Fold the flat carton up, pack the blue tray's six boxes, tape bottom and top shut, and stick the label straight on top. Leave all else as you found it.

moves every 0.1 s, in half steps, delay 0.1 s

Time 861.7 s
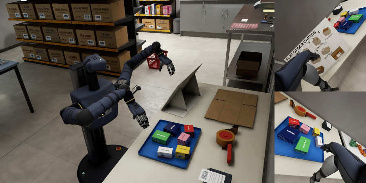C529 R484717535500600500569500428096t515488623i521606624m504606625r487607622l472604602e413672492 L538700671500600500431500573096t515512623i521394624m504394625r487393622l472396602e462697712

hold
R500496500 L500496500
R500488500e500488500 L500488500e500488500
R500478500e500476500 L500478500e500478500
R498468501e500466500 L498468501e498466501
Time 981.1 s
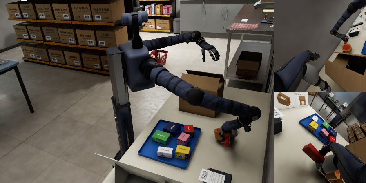C529 R606726499503600503411501545017t514533623i524564626m506566626r490541557l479541552e556653494 L614667636517593467455537581096t515512623i521394624m505394625r487393622l472397603e539655721

R501414544511518496500
R508416546513518495500t505516495m499489495r500502499
R516420550516518492500
R527426550519520489500
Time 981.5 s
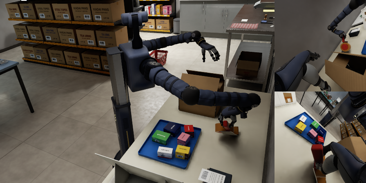C529 R608708509508599511417501556017t515532624i524563625m507566626r490543556l478541551e550649491 L614667636517593467455537581096t515512623i521394624m505394625r487393622l472397603e539655721

R536434547522522486500
R544440539522522484500
R543436529519518482500t501518494m499491496
R537434521518512485500
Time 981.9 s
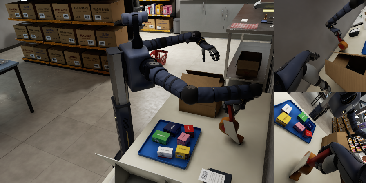C529 R617695518522595523427500568017t519531624i524563625m506564625r490543556l478541551e550648491 L614667635517593467455537581096t515512623i521394624m505394625r487393622l472397603e539655721

R523454511511506490500
Rt498518494
hold
R498498501502500499500
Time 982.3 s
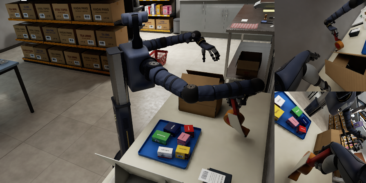C529 R620689519526593526429500570017t518531624i523563625m506564625r490543556l478541551e551647491 L614667636517593467455537581096t515512623i521394624m505394625r487393622l472397603e539655721

hold
hold
hold
hold
R497494499t497518494m500492497e499492496 L498496501
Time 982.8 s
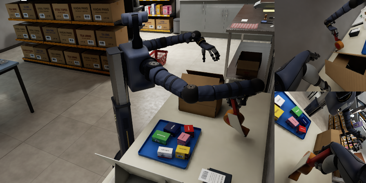C529 R620689520526593527429500570017t518531624i523563625m506564625r490543556l478541551e551647491 L614667636517593467455537581096t515512623i521394624m505394625r487393622l472397603e539655721

R498484501e499484496 L498488501
R498472501e500472500 L498476501e500476500
R498460501e500462500 L498462501e500464500
R498450501e500454500 L498452501e502454499
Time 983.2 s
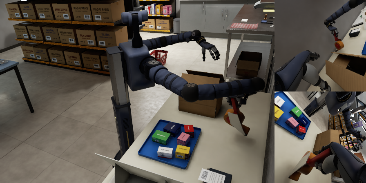C529 R620687519526593527429500570017t517531624i523563625m506564625r490543556l478541551e551644491 L614664636517593467455537581096t515512623i521394624m505394625r487393622l472397603e539652721

R498444501e500456500 L498448501e502454499
R498452501e500462500 L498456501e502460499
R498462501e500468500 L498464501e500466500
R500468500e500470500 L498470501e500470500
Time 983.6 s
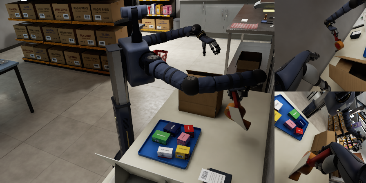C529 R620676519526593527429500570017t517531624i523563625m506564625r490543556l478541551e551633491 L614653635517593467455537581096t515512623i521394624m505394625r487393622l472397603e539641721

R500466500e500468500 L499468503e500468500
R498462501e499466498 L499466503e500468500
R496460501e497466499 L498464501e500466500
R496464501t497518494i499491497e497468499 L498468501e500468500
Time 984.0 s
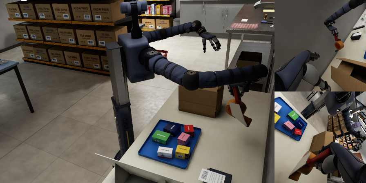C529 R620668519526593527429500570017t517531624i523563625m506564625r490543556l478541551e551626491 L614646636517593467455537581096t515512623i521394624m505394625r487393622l472397603e539634721

R498466501e500468500 L498468501e500468500
R500464500e500468500 L500468500e500468500
R500466500e500468500 L498470501e500470500
R498468501e499468498 L498470501e500470500
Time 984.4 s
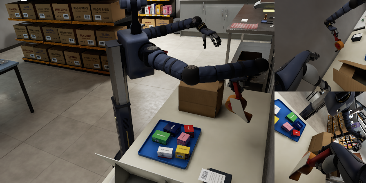C529 R620661519526593527429500570017t516531624i524562625m506564625r490543556l478541551e551619491 L614639635517593467455537581096t515512623i521394624m505394625r487393622l472397603e539627721

R498466501e497468499 L498468501e500468500
R498464501e497468499 L498466501e500468500
R498464501e499468498 L498466501e500468500
R498464501e499468498 L498468501e500468500
